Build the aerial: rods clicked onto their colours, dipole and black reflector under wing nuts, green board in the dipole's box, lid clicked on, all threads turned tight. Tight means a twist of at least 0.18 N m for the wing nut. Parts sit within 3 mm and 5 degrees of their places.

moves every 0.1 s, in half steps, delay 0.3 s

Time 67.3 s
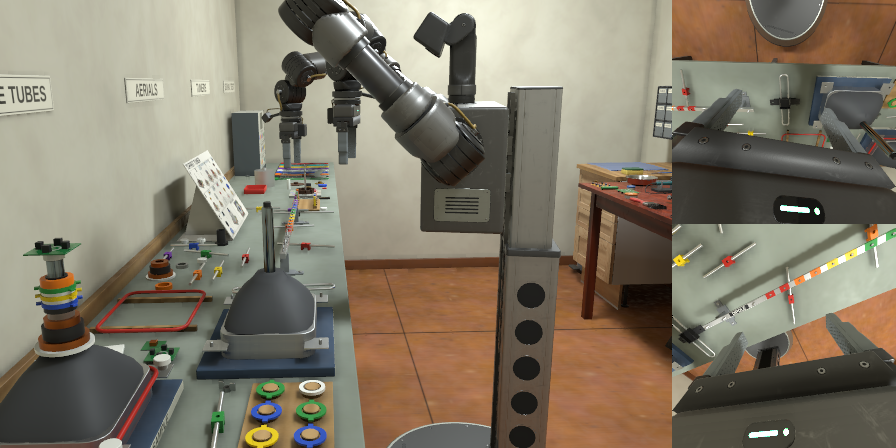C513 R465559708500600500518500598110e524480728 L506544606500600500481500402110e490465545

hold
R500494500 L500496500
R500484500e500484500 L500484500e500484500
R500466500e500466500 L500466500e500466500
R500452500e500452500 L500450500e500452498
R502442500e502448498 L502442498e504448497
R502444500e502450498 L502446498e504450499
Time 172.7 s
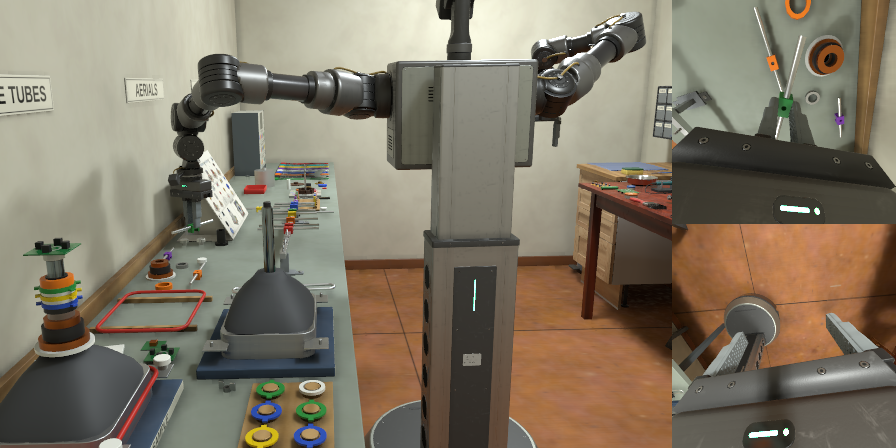C513 R665552748500600500599500516110e713466712 L400594655499600500412500548017e433496608

B565500493
B561500494
B552500495
B542500495
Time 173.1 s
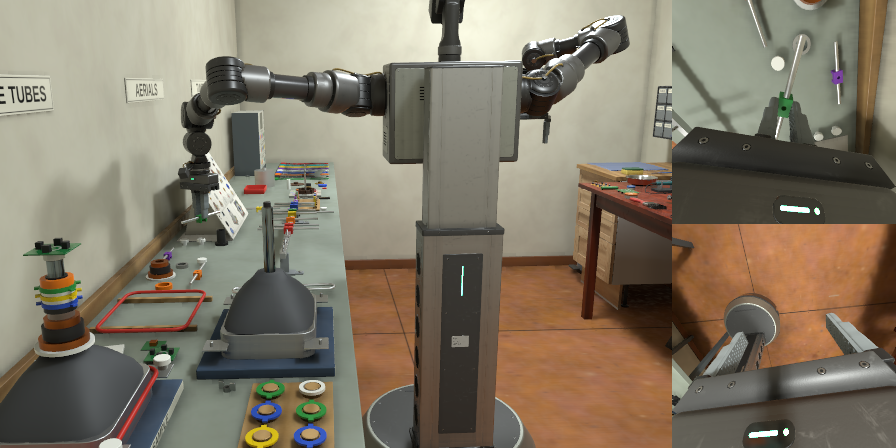C513 R665552774500600500599500515110e713466737 L399594686500600500413500550017e431496638

B532500496
R501498494 B520500498
hold
hold
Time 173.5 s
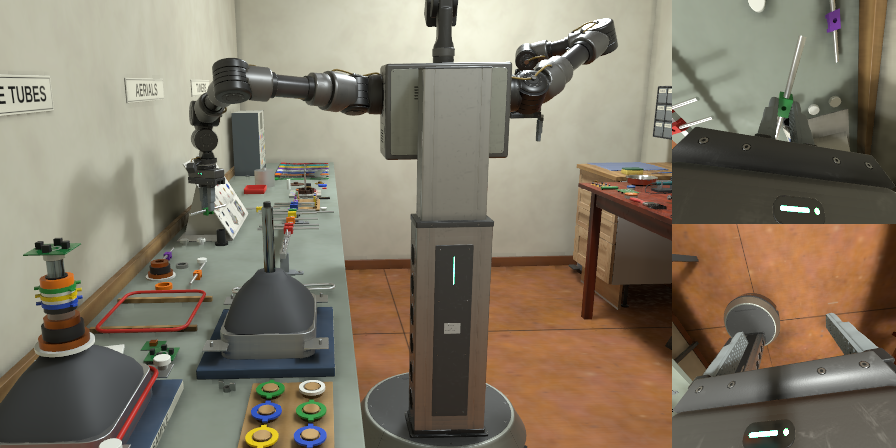C513 R666553793500600500599500513110e714466757 L399594709500600499414500551017e430496662

hold
hold
hold
hold
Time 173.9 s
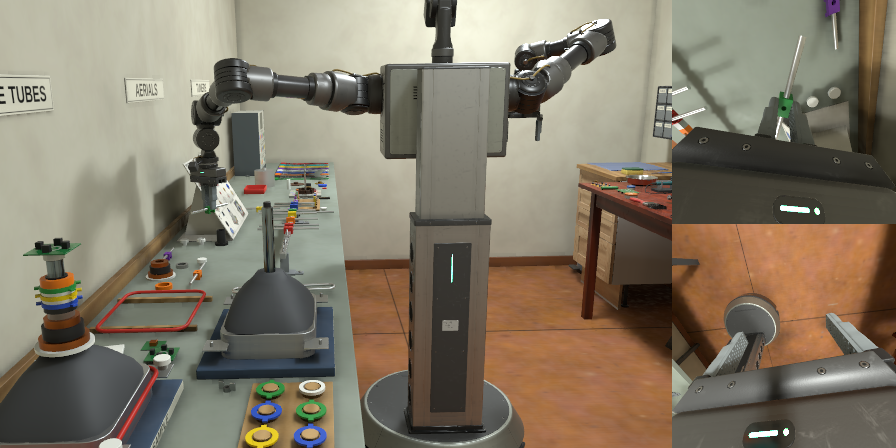C513 R667552796500600500599500513110e714466761 L399594713499600500414500552017e430496668

hold
hold
L516500514500508500500
L535500537500516500500
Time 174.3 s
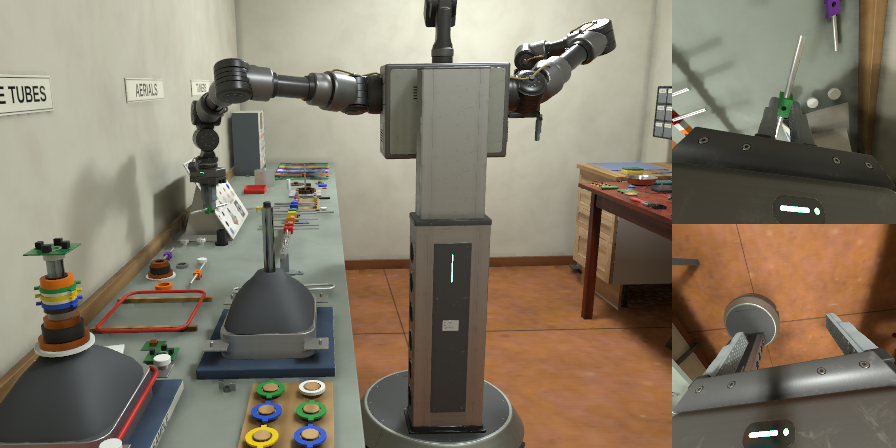C513 R666553796500600500599500513110e714466761 L399594713500600500414500551017e430496668

L556500562500526500500
L569500574500532500500
L576500581500534498500
L578500579500534498500e477516551
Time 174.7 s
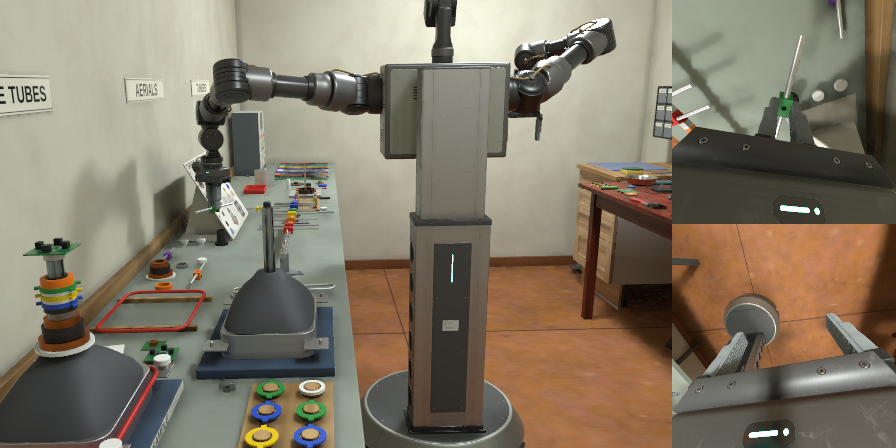C513 R666552796500600500599500513110e714466762 L403594717499600500418500558017e429496669

L578500579500536498500e476520559
L578500581500536500500
L576500581500536500500e475508581
L576500581500536498500
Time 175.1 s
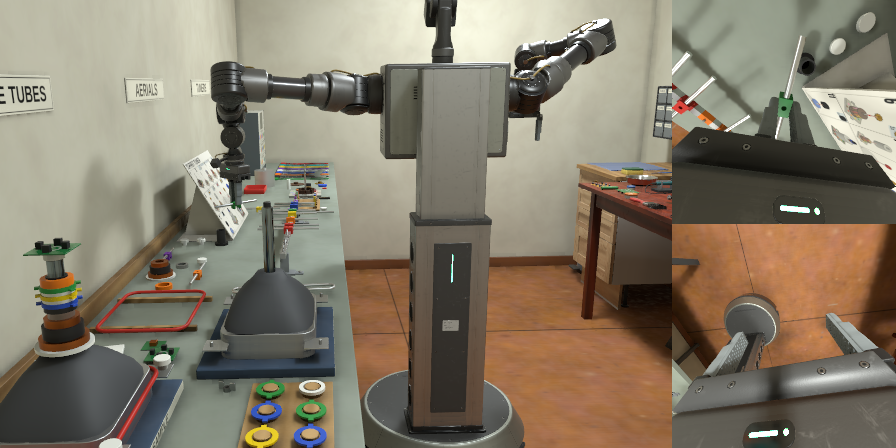C513 R666552796500600500599500513110e714466762 L419594733500600500434500575017e425498677

L578500581500534498500
L576500579500534500500
L576500581500536500500
L576502581500536498500
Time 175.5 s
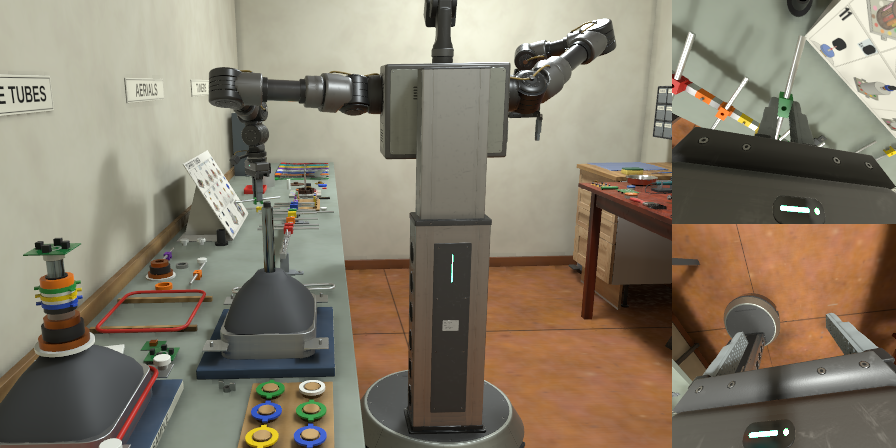C513 R666552796500600500599500513110e714466762 L434594749500600500456500590017e420501693

L576508583500534498500
L573516576500534500500
L557528556500528500500
L536536533502522500500e513520556
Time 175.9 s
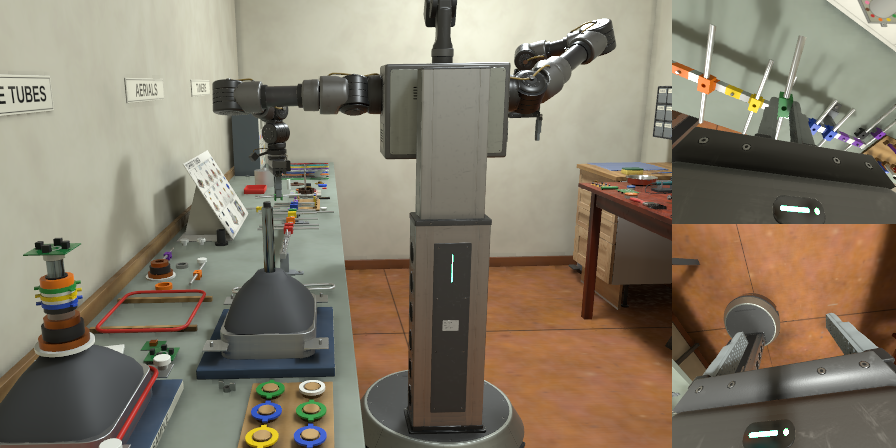C513 R666552796500600500599500513110e714466762 L450594766500600500479500598017e418508715

L516534514502512500500
L503524504
L500516498
hold
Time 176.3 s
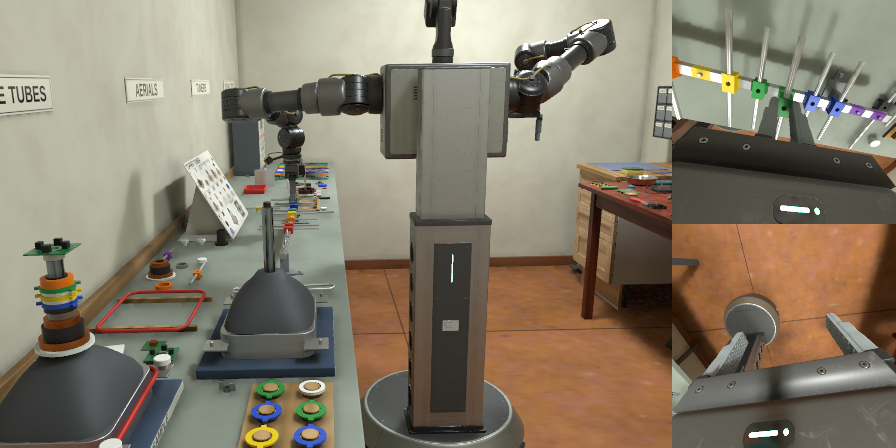C513 R667553796500600500599500513110e714466762 L460600776500600500498500600017e421515733

L500502500
hold
hold
hold
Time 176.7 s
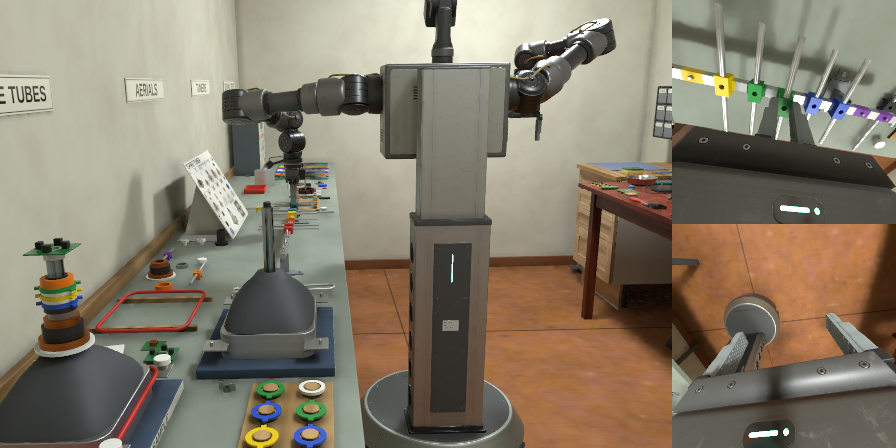C513 R666552796500600500599500513110e714466762 L460603776500600500498500600017e421516734

hold
L498502502
L496506501
L498514502
L500520500
L500520500
L498516500
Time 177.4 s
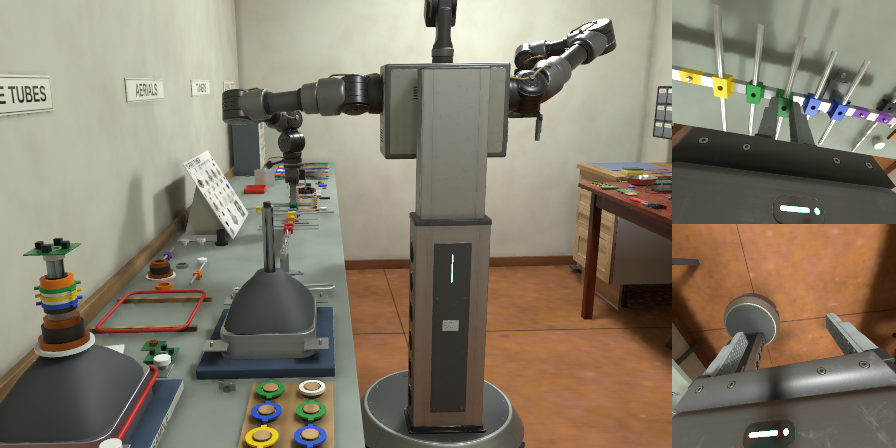C513 R666552796500600500599500513110e714466762 L460603776500600500498500600017e421516734

L500514500
L500512500
L500514500
L500518500
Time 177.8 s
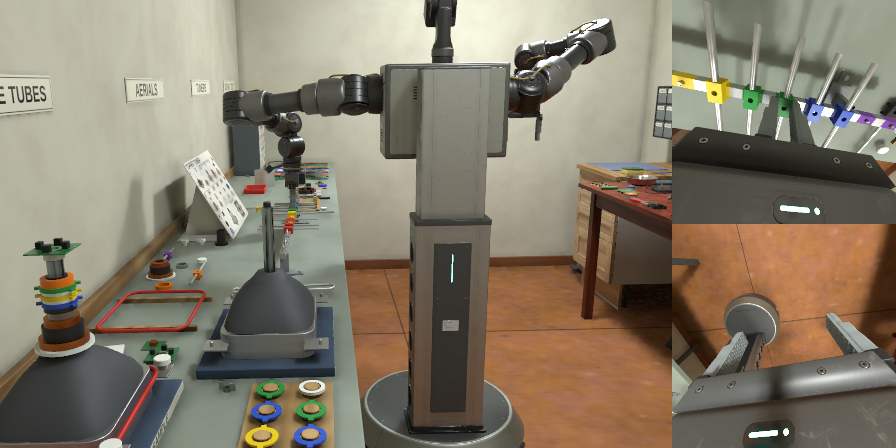C513 R666552796500600500599500513110e714466762 L460607776500600500498500600017e422517735

L500520500
L500518500
L500510500
L500502500
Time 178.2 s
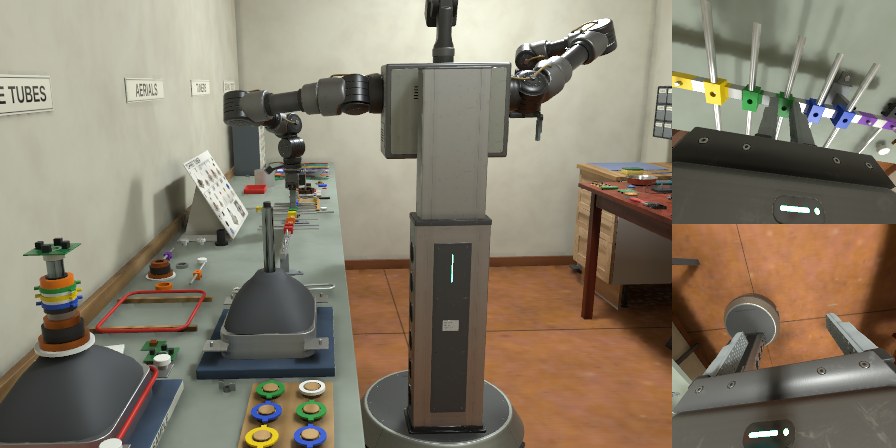C513 R667552796500600500599500513110e714466762 L460608776500600501498499600017e422518735

L500498500
L500496500
L500494500
hold
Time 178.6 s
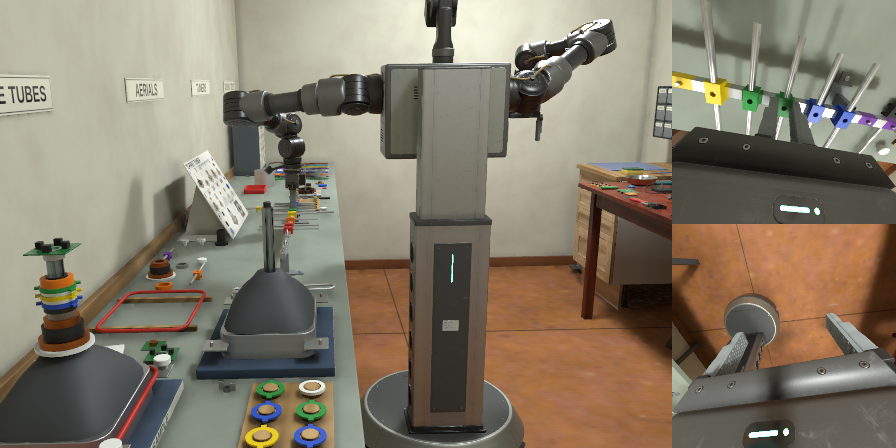C513 R667553796500600500599500513110e714466762 L460608776500600500498500600017e422518735

hold
L500500500
hold
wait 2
L500500500500500500510
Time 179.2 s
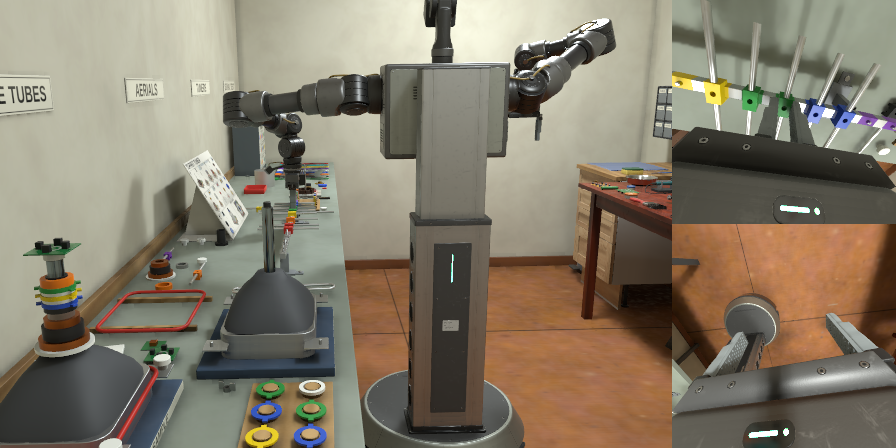C513 R666552796500600500599500513110e714466761 L460608776500600500498500600017e422518735

L500500500500500500508
hold
hold
L500490498
L500464498
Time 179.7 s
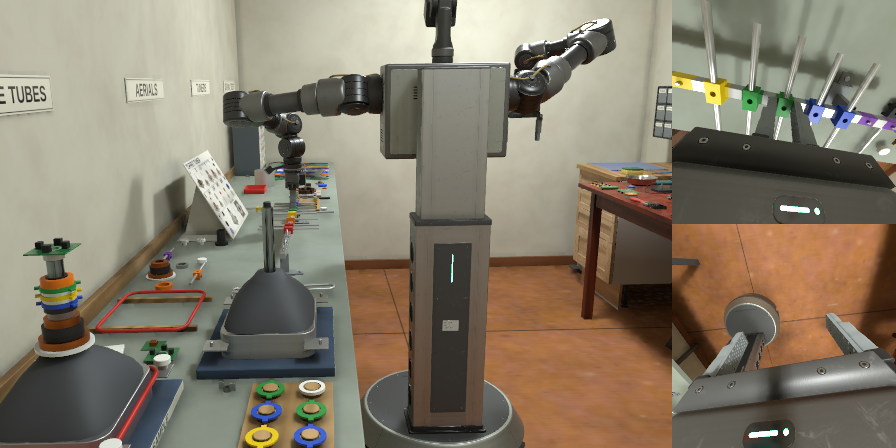C513 R666552796500600500599500513110e714466762 L460608776500600500498500600026e422518735

L487446488500494500500
L461448463500480500500
L436462437498468500500
L421480423498462498500
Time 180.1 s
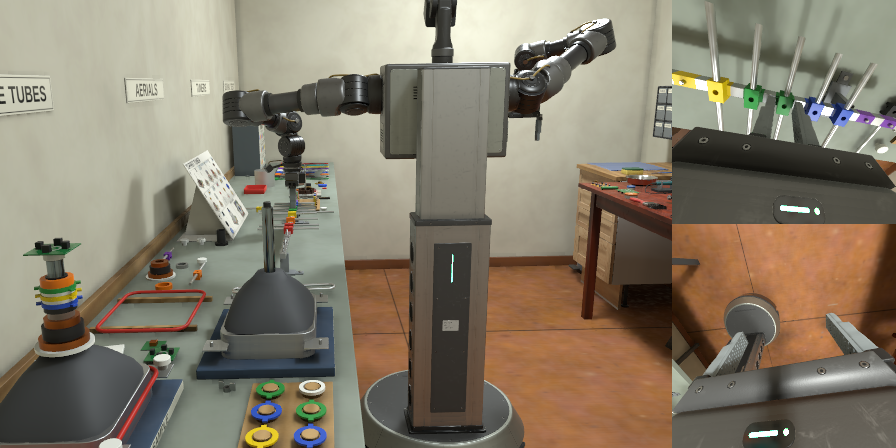C513 R666552796500600500599500513110e714466762 L460606776500600500498500600025e422517734

L420492421500462498500
L420498419500462500500
L420498421500462502500
L420500421500462500500e514468407
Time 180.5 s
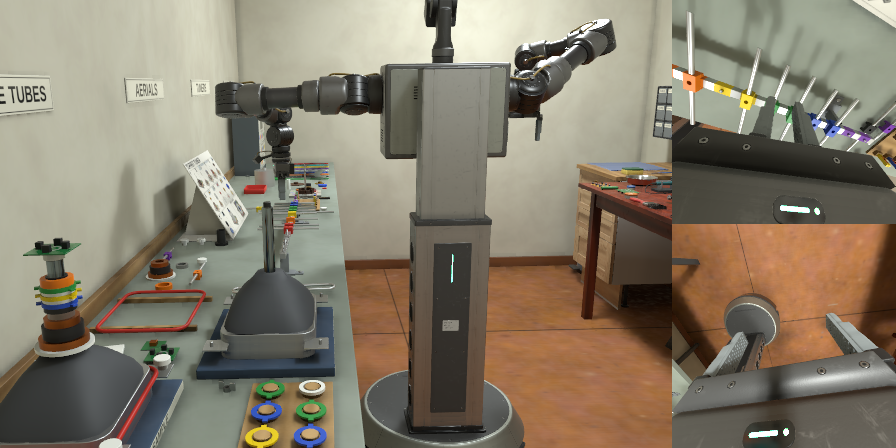C513 R666552796500600500599500513110e714466762 L449597766500600500479500598025e419509718

L420500421500462500500e518470412
L418500421500462500500e519474416
L418500419500462500500
L418500419500462500500
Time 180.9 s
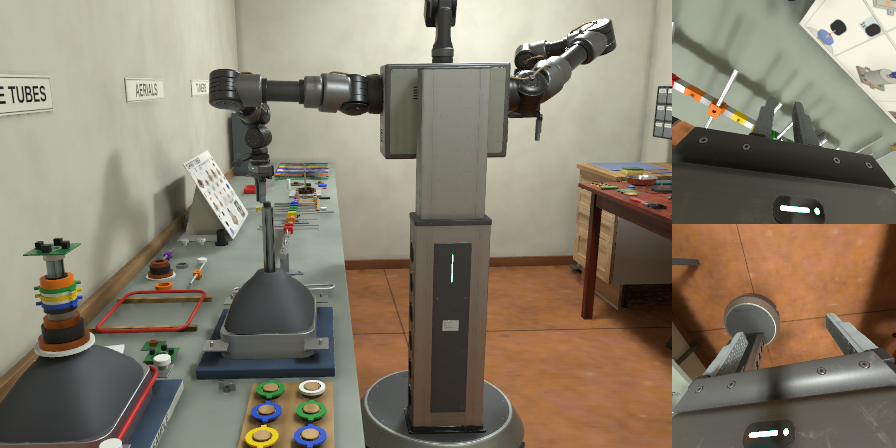C513 R666552796500600500599500513110e714466762 L435596752500600500457500590025e420501697

L420500419500462502500
L420498421500462502500
L420498421500462500500
L418500421500462500500e514498470
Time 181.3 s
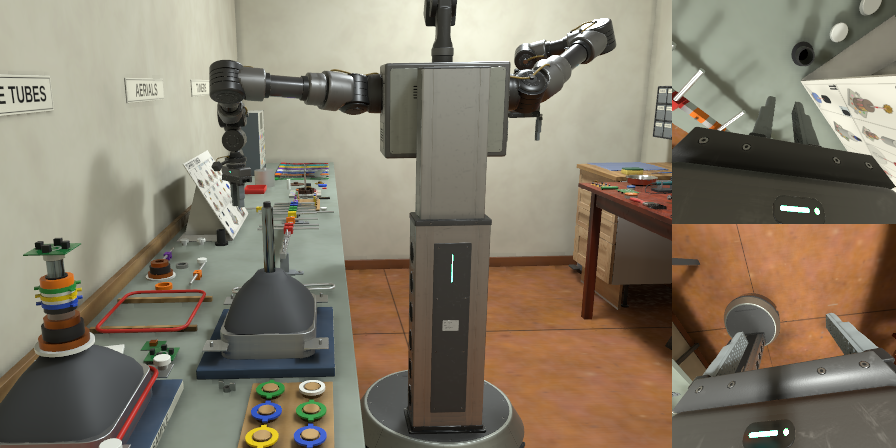C513 R666552796500600500599500513110e714466762 L416597733501600500432501573025e424496682

L419500423500462500500e509504481
L420500421500462500500e506504487
L419500423500464502500e501506496
L418502421498462502500e495514505
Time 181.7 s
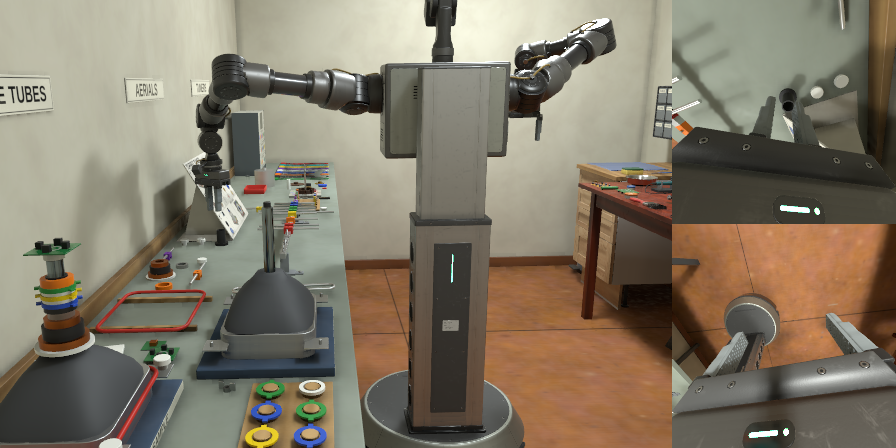C513 R666552796500600500599500513110e714466762 L399597717501600500415500552025e427494674

L423512423498462500500
L427532426498462500500
L439550442500466502500
L458558464500470502500
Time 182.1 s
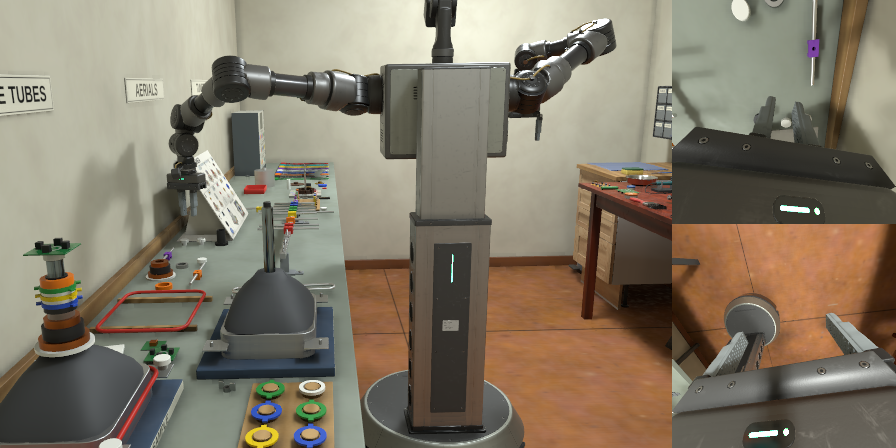C513 R666552796500600500599500513110e714466762 L383597701501600500404500528025e428495673

L480552483500480502500
L495540495500488502500
L500524498
L502512502
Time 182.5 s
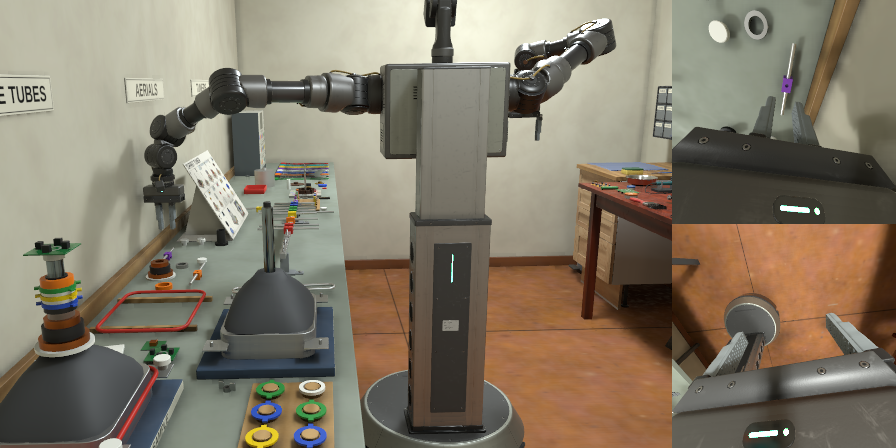C513 R666552796500600500599500513110e714466762 L370605689501600500400501504025e424504679

hold
hold
L500500500
hold
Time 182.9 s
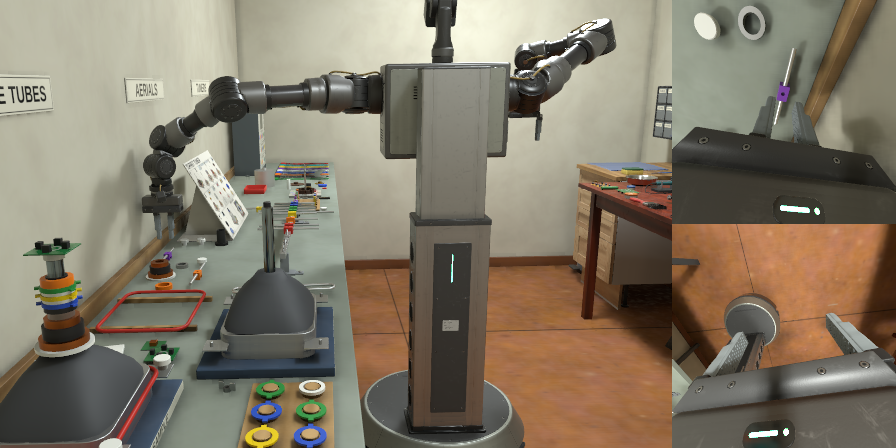C513 R666552796500600500599500513110e714466762 L369611688500600500400500498025e424509681

hold
L502524502
L504546503498498500500
L503556504
L498548502
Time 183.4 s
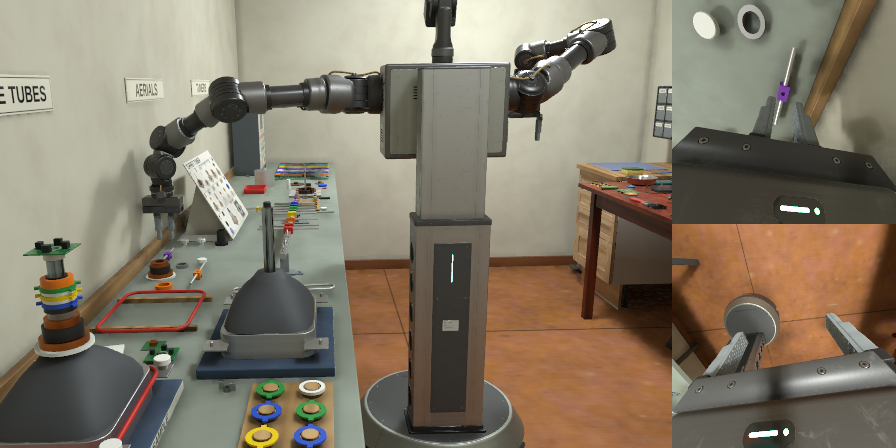C513 R666552796500600500599500513110e714466762 L369611689500600500400500498025e424509681

L490532501499500504500e503552504
L498522498500498502500e511566493
L510516499500498498500e507550495
Le500520502
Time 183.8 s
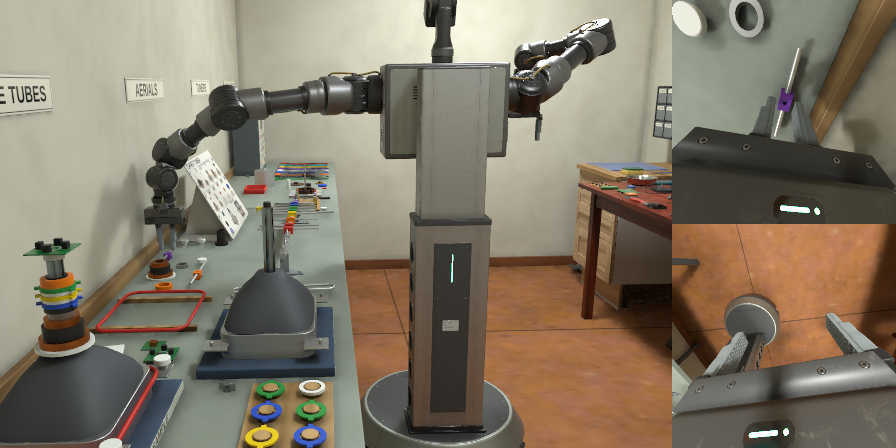C513 R666552796500600500599500513110e714466762 L370620689500600500400500498025e423515684

hold
L500498500500500500475
hold
hold
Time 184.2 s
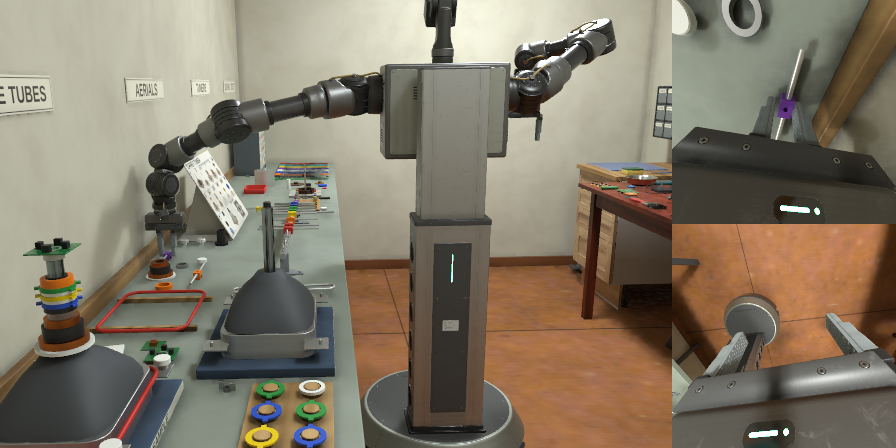C513 R666552796500600500599500513110e714466762 L370625689500600500400500497025e424524684

hold
L500496500
L500476500
L500448500500502500500
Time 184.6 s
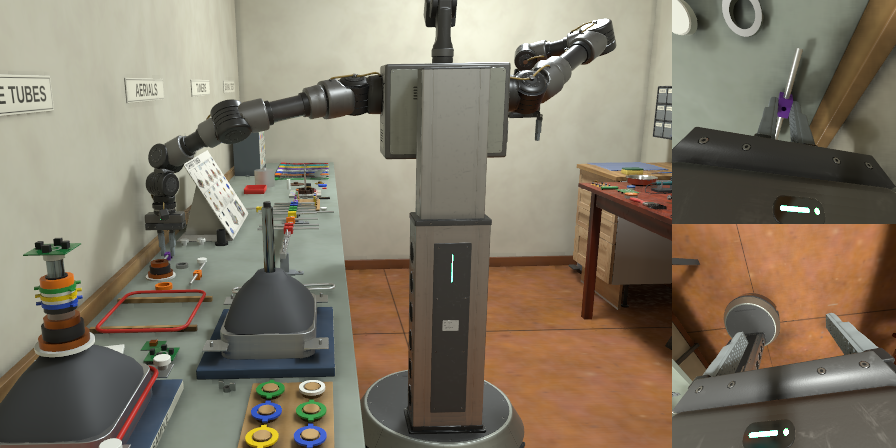C513 R666552796500600500599500513110e714466762 L370624689500600500400500497017e424524684

L503418504500506500500
L511400510500510500500
L523394525500518500500
L535404541500528498500
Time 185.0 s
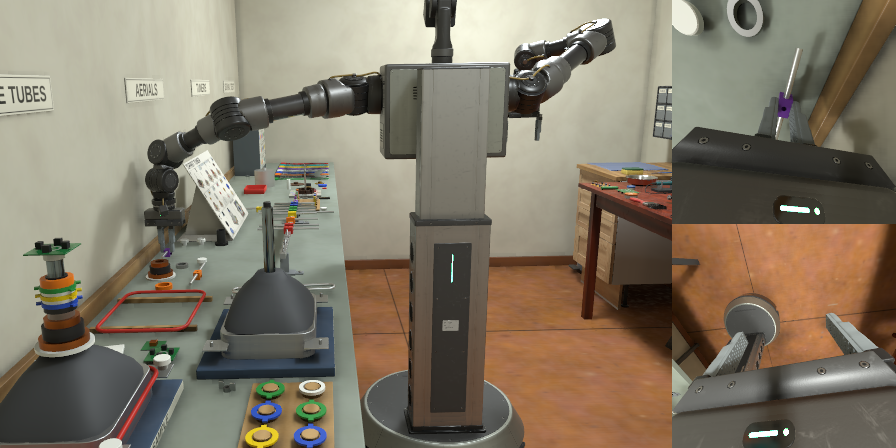C513 R666552796500600500599500513110e714466762 L370620689500600499400500497017e424521681

L548430563500532498500e511434475
L562456577500532498500e508446489
L571480588500532498500e505466493
L573494590502532498500
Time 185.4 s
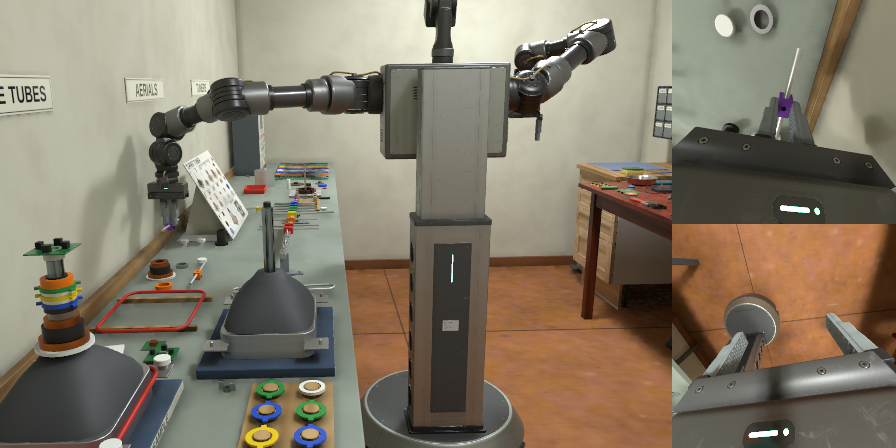C513 R666552796500600500599500513110e714466762 L374600694500600499400500509017e427507673

L575502591502534498500
L575502589500532500500e492516515
L575502589500532500500e489518525
L571500588500532498500e483514536
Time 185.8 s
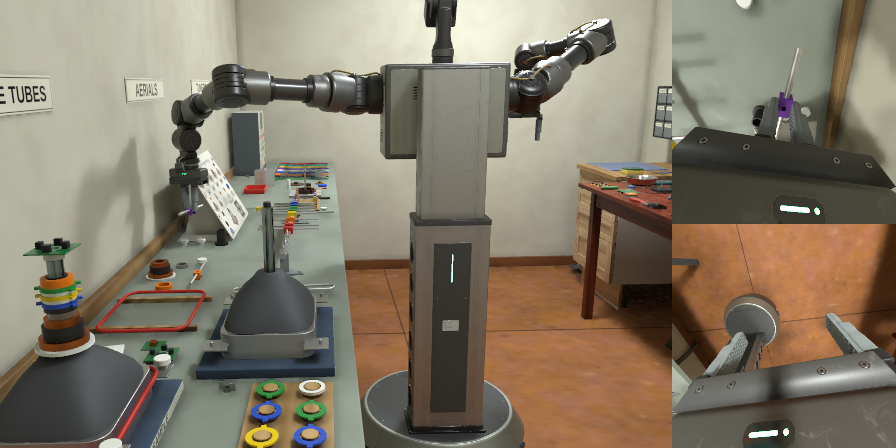C513 R667552796500600500599500513110e714466762 L387594710500600499405500531017e427500672

L573500588500532498500e480508548
L571498590500532498500e479506556
L571502590500532500500e479512566
L569500590500532500500e480516572
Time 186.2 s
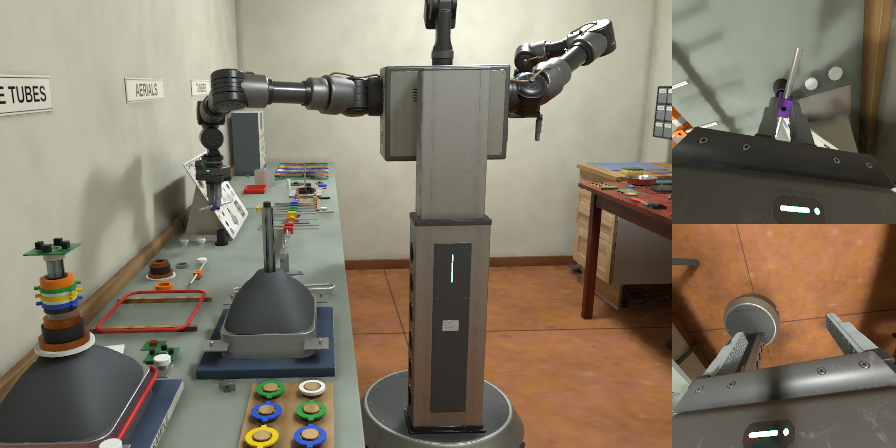C513 R666553796500600500599500513110e714467761 L400594726499600499413500550017e425502677

L569498592500532500500e481516582
L567500592500532498500
L566500595500532498500
L566502597500532498500
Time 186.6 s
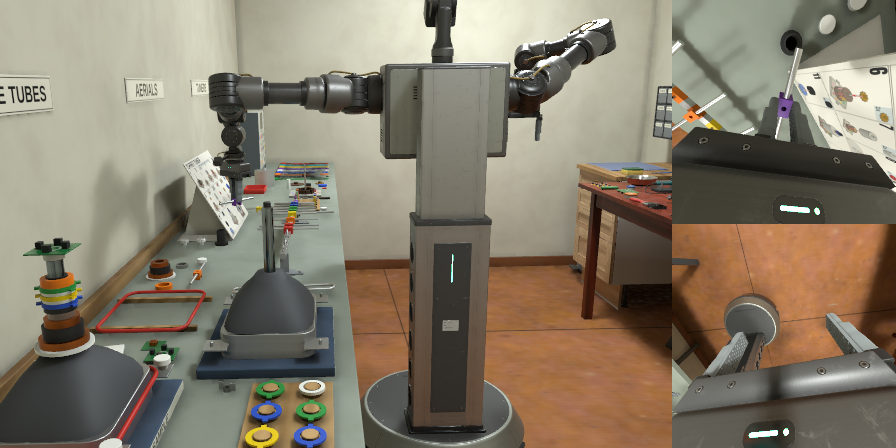C513 R666553796500600500599500513110e714466762 L415594744499600499427500568017e421504690

L564500595500532500500
L564500593500532500500
L564500593500532500500
L564500595502532500500
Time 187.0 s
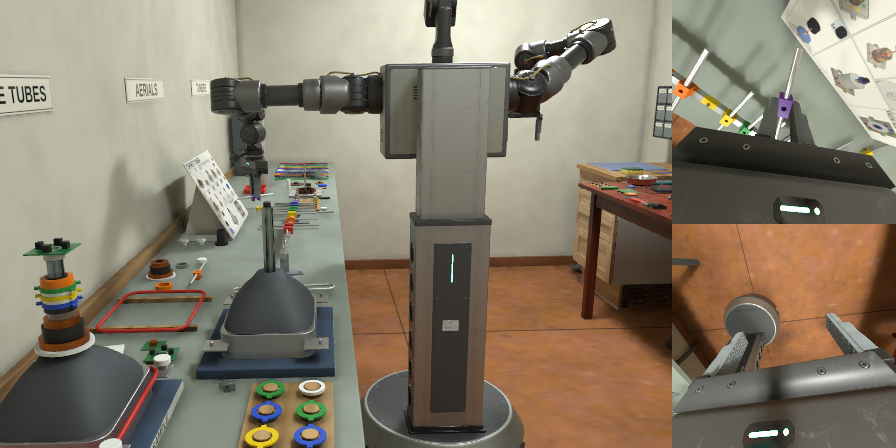C513 R666552796500600500599500513110e714466762 L430594765500600499447501585017e418508710

L564500595502532500500e524504610
L566502597500532500500e532486611
L564506595500532500500e540474612
L561512591500532500500e547472605
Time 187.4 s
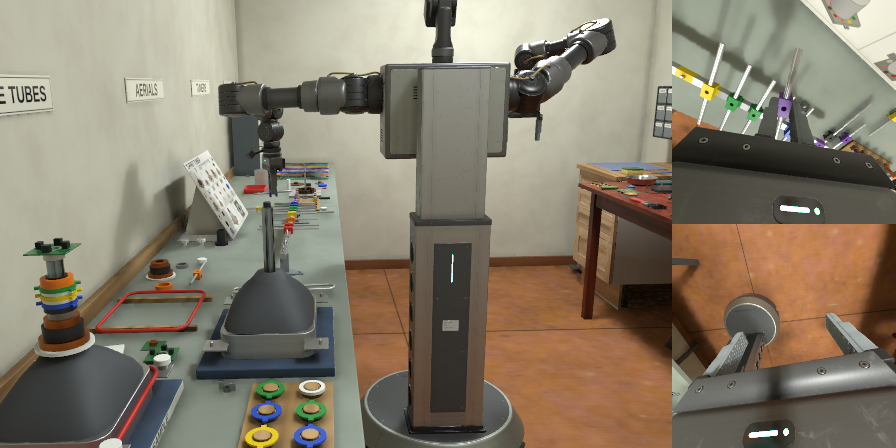C513 R666552796500600500599500513110e714466762 L443594784500600499467500594017e420511731

L545526569502526500500e538482580
L528536544502520500500
L512536518
L503528504
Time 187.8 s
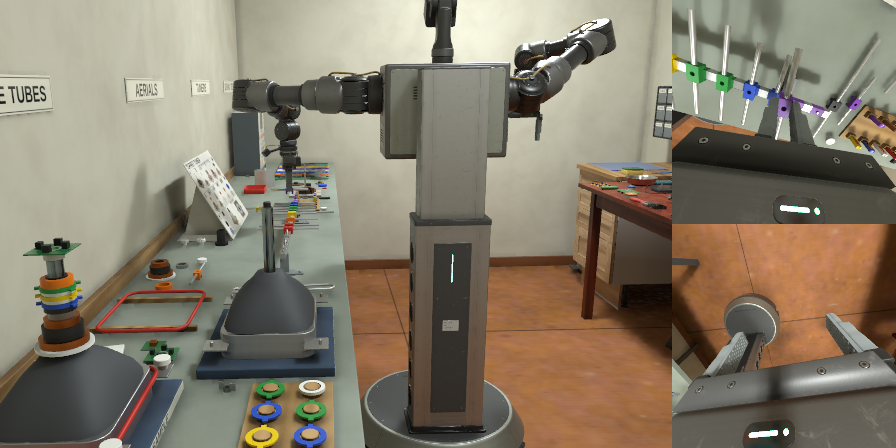C513 R666552796500600500599500513110e714466762 L456595803500600499489501599017e428507754

L500516500
L500506498500500500500
hold
hold
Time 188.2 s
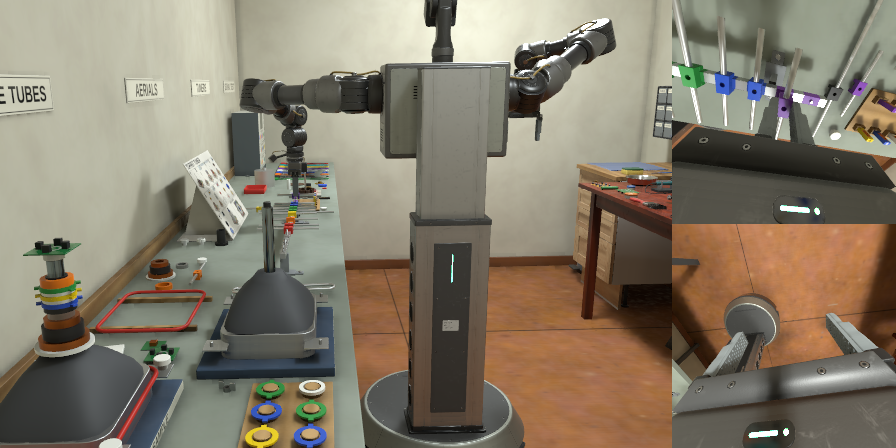C513 R666552796500600500599500513110e714466762 L460602809500600500498500600017e432508761

L500500500
hold
hold
L498502500
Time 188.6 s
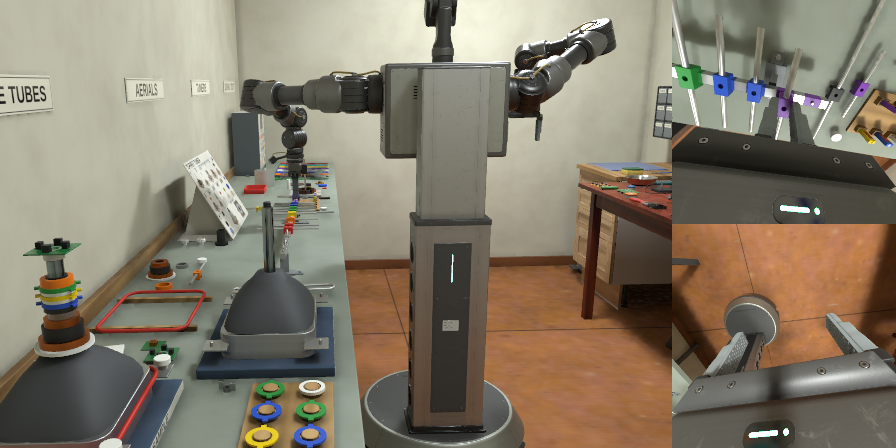C513 R666552796500600500599500513110e714466762 L460603809500600500498500600017e433509762

L496506501
L494514501
L498520500
L500520498
L500516500
L500514500
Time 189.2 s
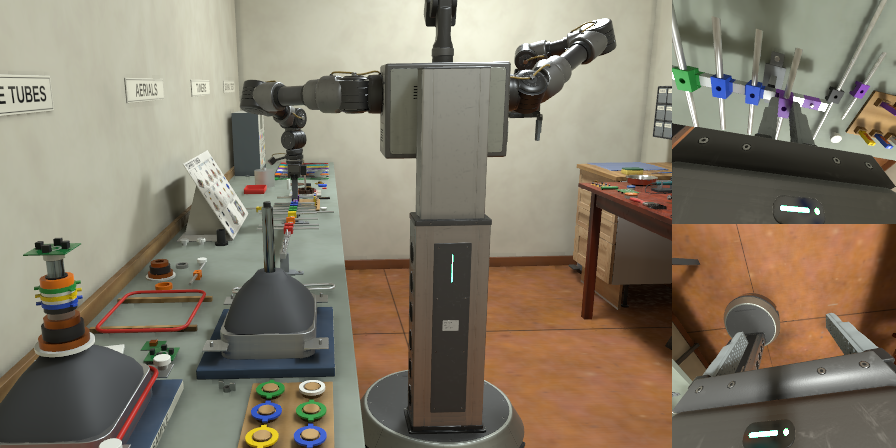C513 R667552796500600500599500513110e714466762 L459604810500600500498500600017e433509762

L500514500
L500520500
L500524500
L500526500
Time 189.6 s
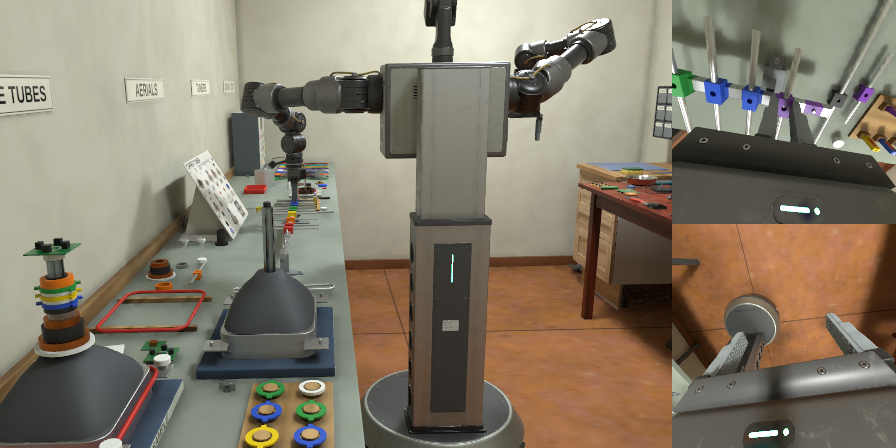C513 R667552796500600500599500513110e714466762 L459607809499600500498500600017e433511762

L500522500
L500514500
L500504500
L500500500
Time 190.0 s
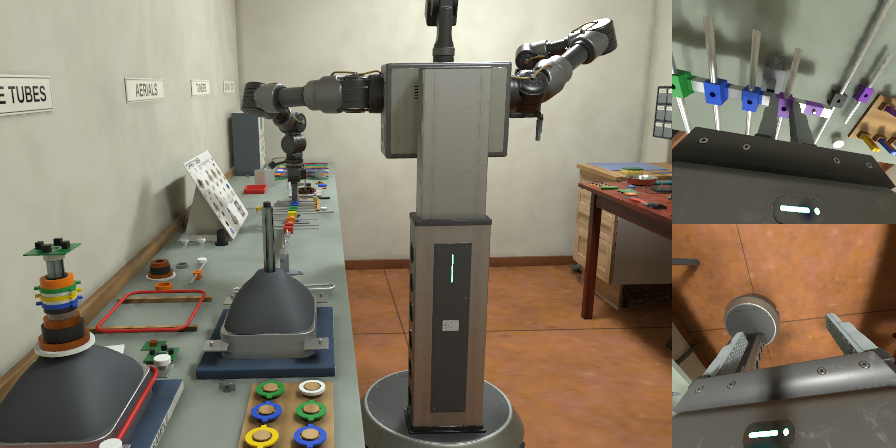C513 R667552795500600500599500513110e714466762 L459608809499600500498500600017e433511762

L502496500
hold
hold
hold
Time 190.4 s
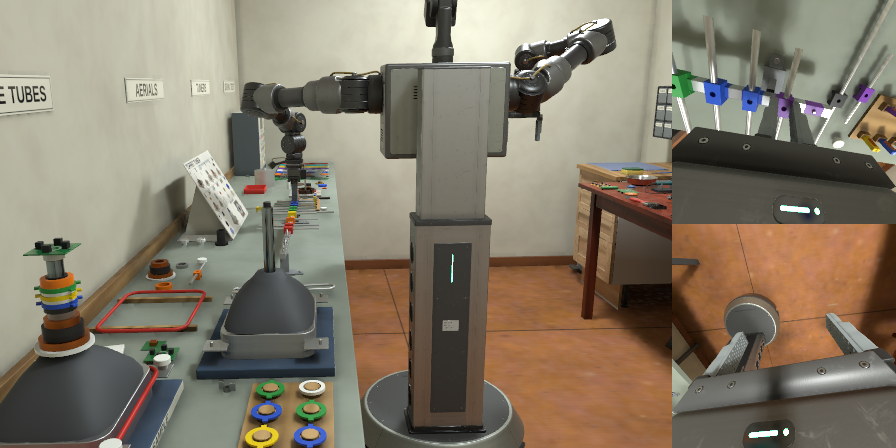C513 R666553796500600500599500513110e714466762 L459608809499600500498500600017e433511762

L500498500500500500500
hold
hold
hold
L500500500
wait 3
L500500500500500500510
L500500500500500500508
hold
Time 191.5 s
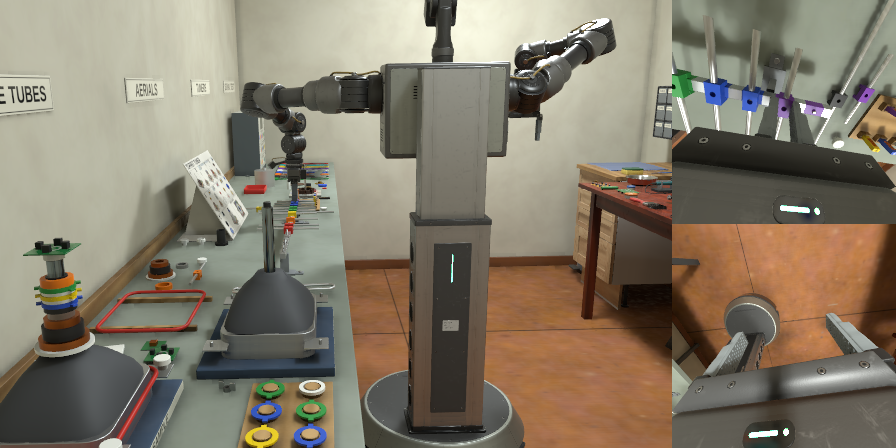C513 R666552796500600500599500513110e714466762 L459608809499600500498500600017e433511762

L500484500
L500462500
L497448522
L491452551498500500500
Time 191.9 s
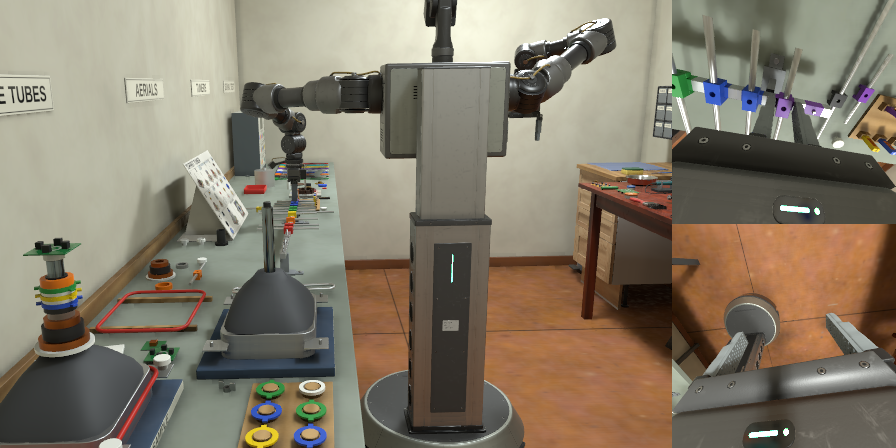C513 R666552796500600500599500513110e714466762 L459608809499600500498500600025e433511762

L485466581e537468557
L481482594498502500500e551472569
L479494600500502500500
L479504598
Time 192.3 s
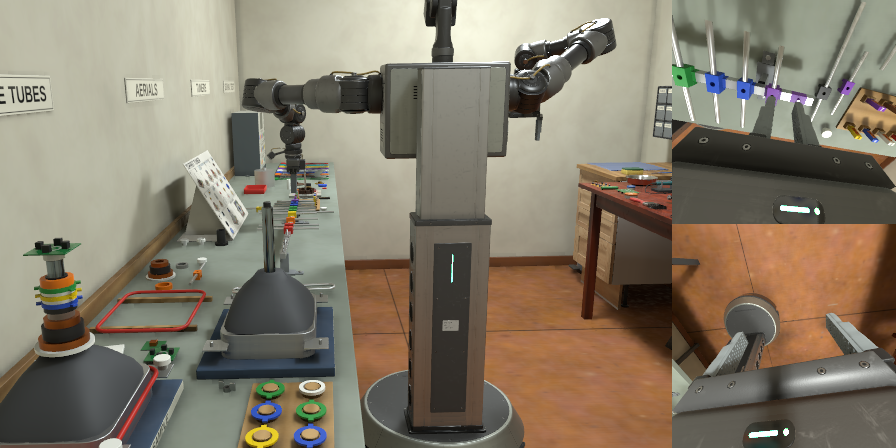C513 R666552796500600500599500513110e714466762 L458598816500600500498500600025e434508764

L480522590
L483542584
L486556561
L493558535
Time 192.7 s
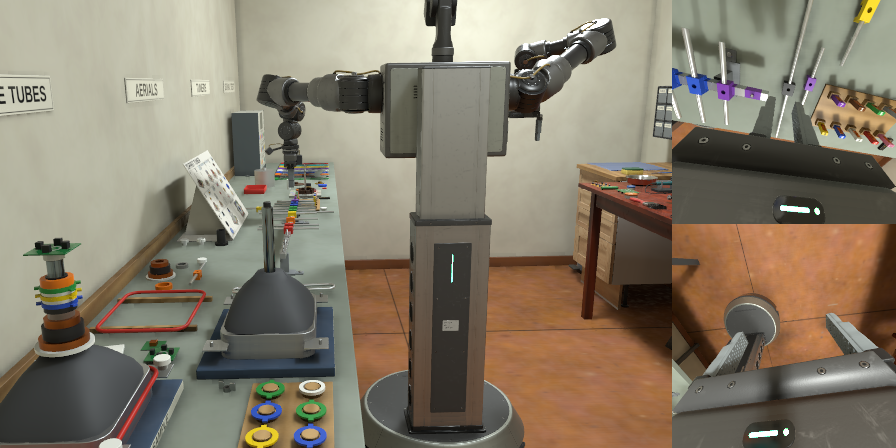C513 R666552796500600500599500513110e714466762 L454597836500600499499501600025e445505778

L496550512
L498534502
L498520498
L500510500
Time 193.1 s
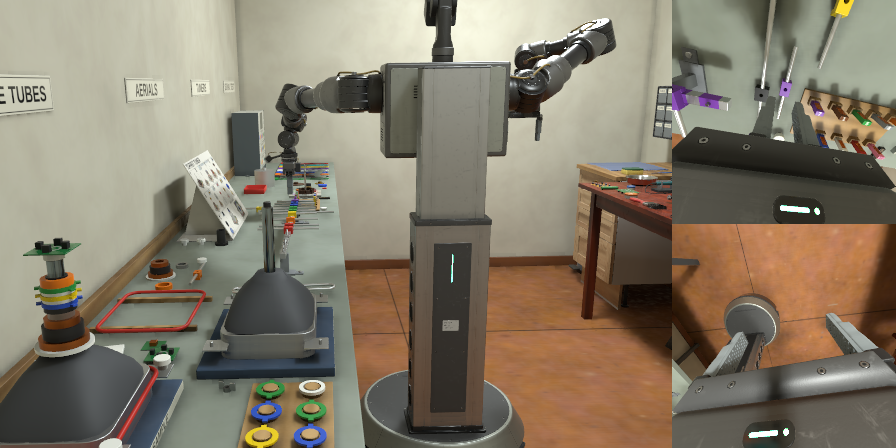C513 R667553796500600500599500513110e714466762 L452608847500600499499501600025e460514790

hold
hold
hold
L498504498
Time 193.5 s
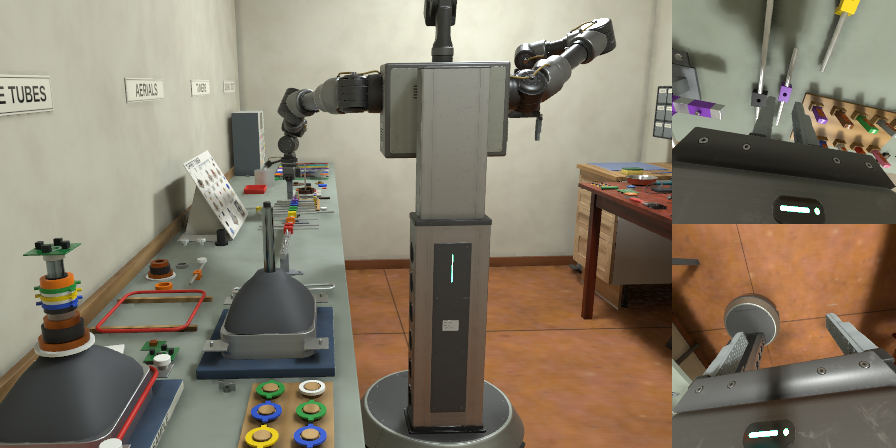C513 R666552796500600500599500513110e714466762 L452612847500600500499500600025e463517791

L502522500
L506544503
L506552503
L502548500502500500500
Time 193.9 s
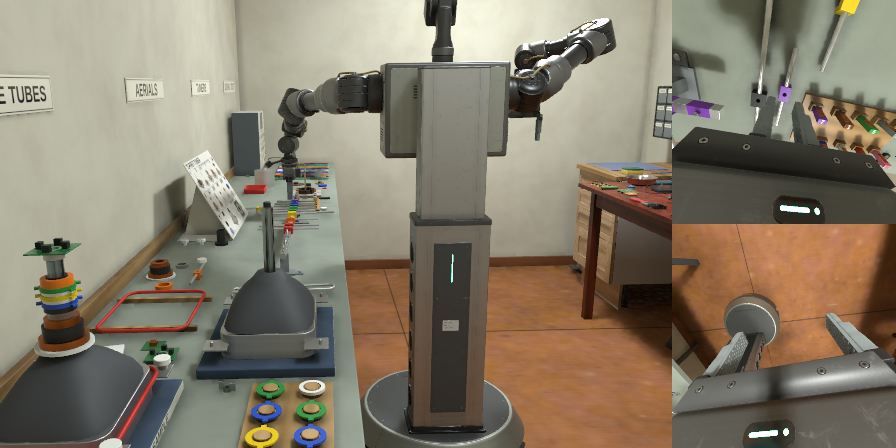C513 R666552796500600500599500513110e714466762 L452612847500600500499500600025e463518791

L500536500
L500524500
L502512500
hold
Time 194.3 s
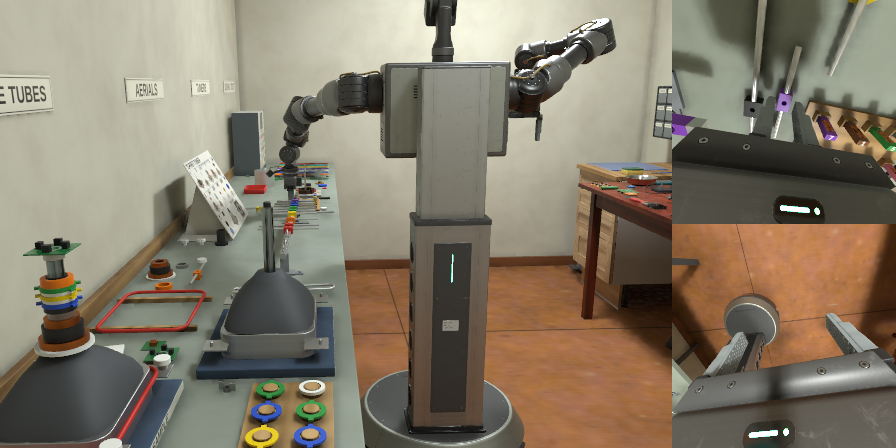C513 R667553796500600500599500513110e714466762 L452622847500600500499500600025e467525793

hold
L498500500500500500475
hold
hold
